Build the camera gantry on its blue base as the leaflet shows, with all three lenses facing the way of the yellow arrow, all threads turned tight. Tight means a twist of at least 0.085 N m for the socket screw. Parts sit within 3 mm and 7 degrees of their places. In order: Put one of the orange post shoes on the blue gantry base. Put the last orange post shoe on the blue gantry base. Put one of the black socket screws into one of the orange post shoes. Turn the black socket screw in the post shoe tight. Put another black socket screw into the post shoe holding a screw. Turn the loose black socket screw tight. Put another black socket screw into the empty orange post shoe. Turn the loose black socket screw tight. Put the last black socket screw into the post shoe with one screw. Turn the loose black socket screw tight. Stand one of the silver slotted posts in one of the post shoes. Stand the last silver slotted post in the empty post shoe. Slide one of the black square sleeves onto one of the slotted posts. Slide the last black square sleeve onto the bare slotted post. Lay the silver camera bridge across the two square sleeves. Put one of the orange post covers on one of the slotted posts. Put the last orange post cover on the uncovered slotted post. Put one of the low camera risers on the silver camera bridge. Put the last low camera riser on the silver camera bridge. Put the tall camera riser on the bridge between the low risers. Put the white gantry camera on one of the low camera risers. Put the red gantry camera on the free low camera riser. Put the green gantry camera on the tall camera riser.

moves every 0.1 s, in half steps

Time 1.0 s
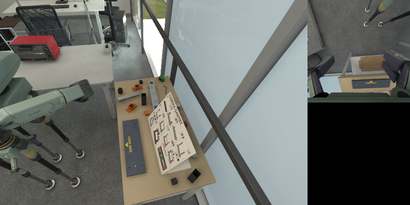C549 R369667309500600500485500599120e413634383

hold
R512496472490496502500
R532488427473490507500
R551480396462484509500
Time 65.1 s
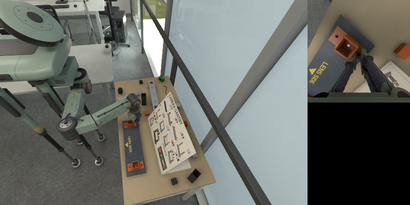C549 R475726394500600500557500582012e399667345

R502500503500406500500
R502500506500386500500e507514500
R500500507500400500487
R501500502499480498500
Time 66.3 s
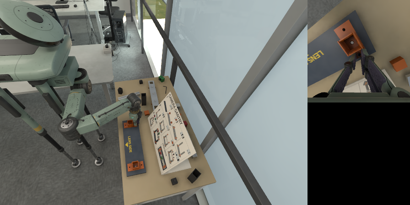C549 R476726395499600500521500598013e400667345

R500500507500396500487e506514498
R500502503500480500500
R499502496500568500500e496486501
R500502493500610500500
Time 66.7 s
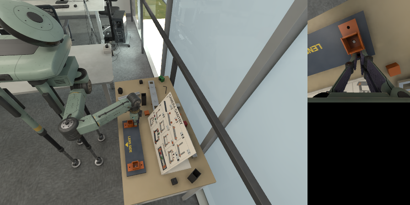C549 R476726395500600500525500597008e400668345

R498502494500608500500
R499502496500570500500
R499502498500518500510
R501502502500458500504e503500500
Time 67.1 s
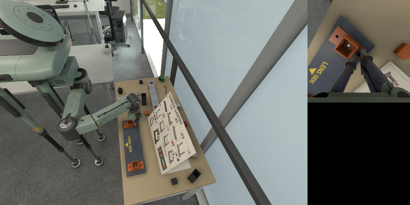C549 R475726394500600500557500582009e399667345

R502502503500408500500
R502502506500386500500e507512500
R502500506499398498488
R501498502499480498500
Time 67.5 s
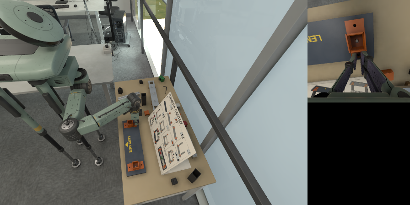C549 R476726395500600500491500600010e401669345

R499500496500568500500e497490500
R498500494500608500500
R498500494500606500500e497482502
R498500497500566500500
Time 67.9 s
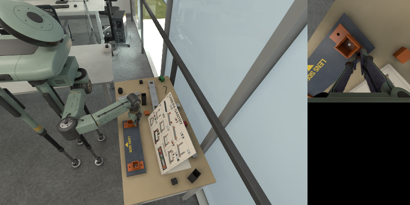C549 R475726394500600500554500584009e400666345

R499500498500518500510
R501500502500458500504
R502500503500408500500e507512500
R502500506500386500500
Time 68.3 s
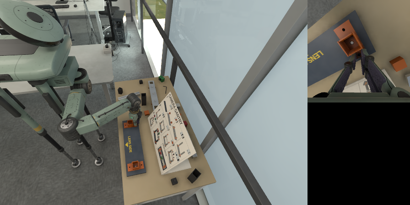C549 R476726395500600500532500595013e400667345

R500500507500396500487
R501500502500480500500e503498500
R499500496500570500500
R498500494500608500500
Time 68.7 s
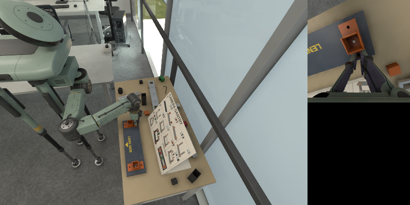C549 R476726395500600500526500597009e400668345

R498500494498608501500e496482501
R498500497498568501500
R499500498500520500510
R501500502500456500504
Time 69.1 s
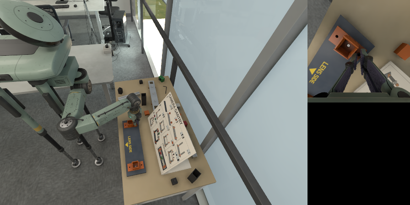C549 R475726394500600500558500582010e399666345

R502500503500406500500e506512498
R502502506500384500500
R500500507500392500500e504512499
R501500504500432500500
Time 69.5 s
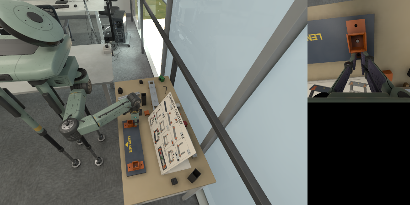C549 R476726395500600500489500599012e401669345

R501500502500478500500
hold
hold
R500500497500550500488
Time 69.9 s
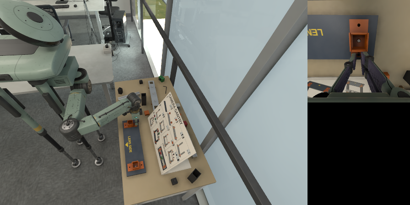C549 R476726395500600500484500599012e401669345

R501500494500598500500e497486500
R498500494500614500500
R497500495500606500500e493484500
R498500497500568500500
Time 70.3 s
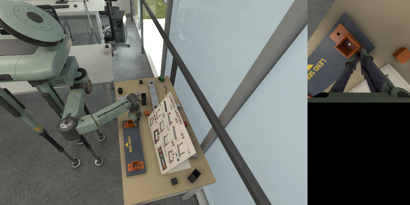C549 R476726394500600500558500581009e400667345

R499500498500520500503
R501500502500458500500
R501500504500406500500e507510500
R502500506500386500500
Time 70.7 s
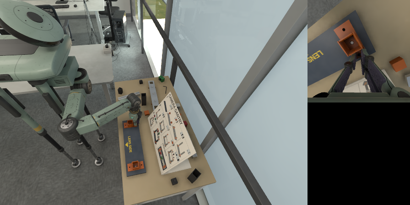C549 R476726395500600500521500598012e400668345

R502500506500398500488
R501500502500480500500e503500500
R499500496500568500500
R498500494500608500500e493482500
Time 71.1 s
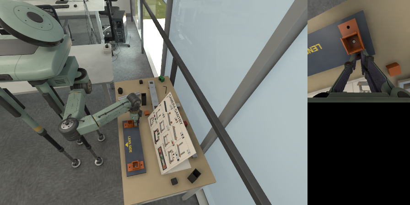C549 R476726395500600500526500597010e400668345

R498500494500606500500
R498500497498566501500
R499500498500518500504
R501500502500458500500
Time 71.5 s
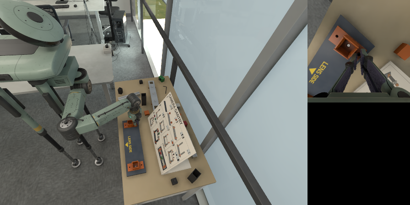C549 R475726394500600500557500582010e399666345

R502500503500408500500e508510501
R502502506500386500500
R500500507500400500487e507510500
R501500502500480500500
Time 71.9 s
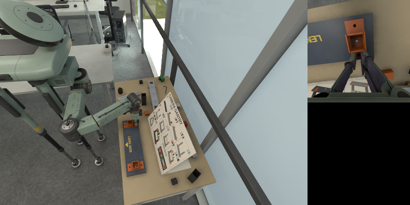C549 R476726395500600500491500600010e401669345

R499500496500566500500e497488500
R498500494499608498500
R498500494500604500500e493484500
R499500496500566500500
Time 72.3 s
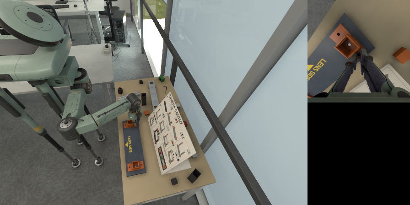C549 R475726394500600500558500581009e399667345

R499500498500520500510
R501500502498458501504
R502500503498406501500e507510500
R503500508500386500500
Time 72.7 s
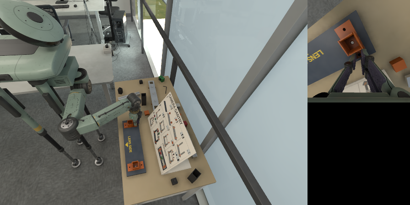C549 R476726395500600500521500598013e400667345

R500500507500400500487
R501502502500480500500e502500499
R499502496500570500500
R498500494500608500500e493484500
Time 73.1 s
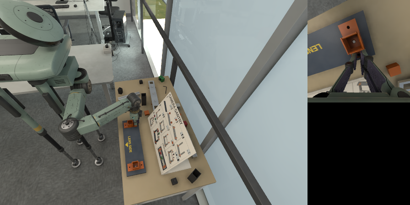C549 R476726395500600500526500597009e400668345

R498500494500608500500
R499500496500566500500
R499500498500518500510
R501500502500458500504e503502500
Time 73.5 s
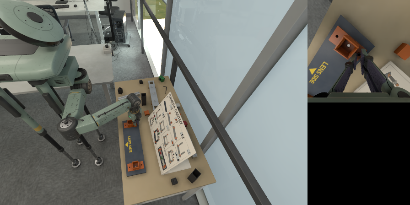C549 R475726394500600500558500582012e399667345

R503500505500408500500
R502500506500384500500e507512500
R501502504500400500487
R501500502500480500500
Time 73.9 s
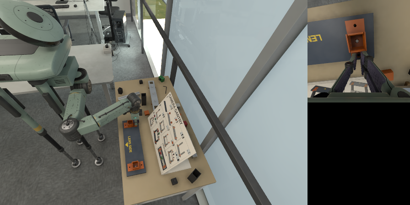C549 R476726395500600500491500600009e401669345

R499500496499570498500e497490500
R498500494499608498500
R498500494500604500500e493484500
R498500497500568500500
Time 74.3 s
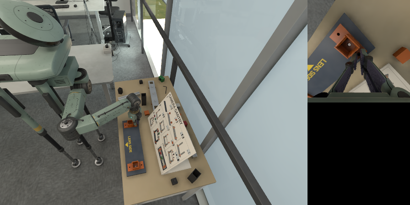C549 R475726394500600500558500581008e400667345

R499500498500518500510
R501500502500458500504
R502500503500408500500e507510500
R502502506500386500500
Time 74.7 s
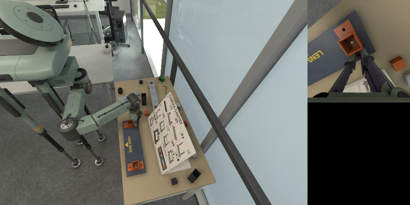C549 R476726395500600500520500598012e400668345

R500500507498392501488e507510500
R501500504498450501500
R502500499500506500500
R500500497500534500500
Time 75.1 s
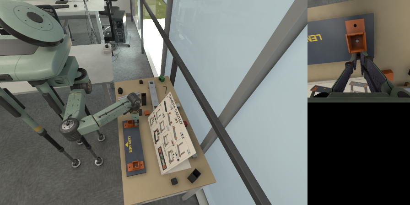C549 R476726395500600500495500600009e401669345

R500500497500540500500
R500500497500540500500
R500500497500544500500e497490500
R499500496500568500500
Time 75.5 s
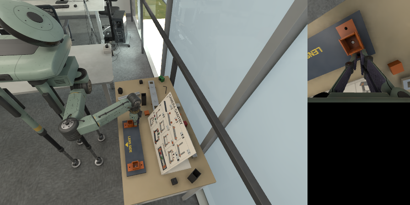C549 R476726395499600500529500596008e400668345

R498500494499588498500e493486500
R499500496499566498500
R499500498500520500510
R501500502500456500504
